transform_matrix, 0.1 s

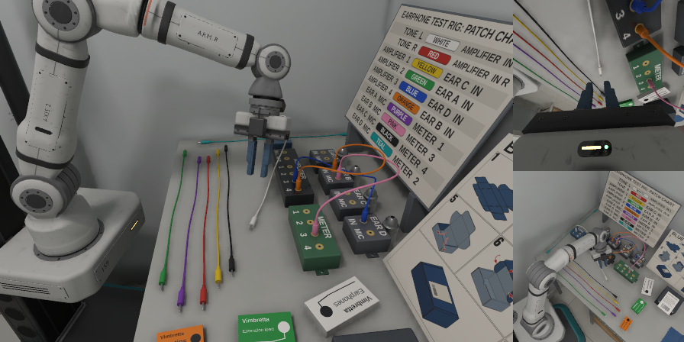R 548 51 914, -8 -37 -93, 98 -19 0, 20. Camera 640 -533 1281, -14 84 -53, 99 15 -1
matrix: 0.178 0.981 -0.075 0.548 0.909 -0.193 -0.370 0.051 -0.378 -0.002 -0.926 0.914; gripper: 0.020

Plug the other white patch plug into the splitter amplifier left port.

matrix: 0.129 0.990 -0.055 0.549 0.917 -0.140 -0.374 0.050 -0.378 -0.002 -0.926 0.908
